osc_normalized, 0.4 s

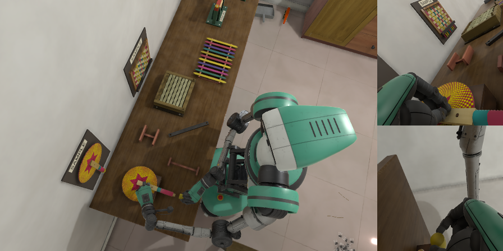R 376 223 93, 72 13 -68, 15 93 34, 8, tips 14 32 124, 15 65 125, 7 45 63, -10 43 56, -22 42 51. L 574 200 68, 19 -38 -91, -40 81 -43, 0, tips 17 -51 122, 25 -54 126, 6 -48 122, -10 -43 56, -22 -42 51. Base. Camera 406 316 1413, 0 -35 -94, -99 -15 5

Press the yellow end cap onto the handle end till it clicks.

[0.049, -0.002, -0.223, -0.001, -0.002, -0.066, 1.00, 0.000, 0.000, 0.000, 0.000, 0.000, 0.000, 0.000, 0.000, 0.000, 0.000, 0.000, 0.000, 0.000, 0.000, 0.000, 0.000, 0.000, 0.000, 0.000, 0.000, 0.000, 1.00, 0.000, 0.000, 0.000, 0.000, 0.000, 0.000, 0.000, 0.000, 0.000, 0.000, 0.000, 0.000, 0.000, 0.000, 0.000, 0.000, 0.000, 0.000]
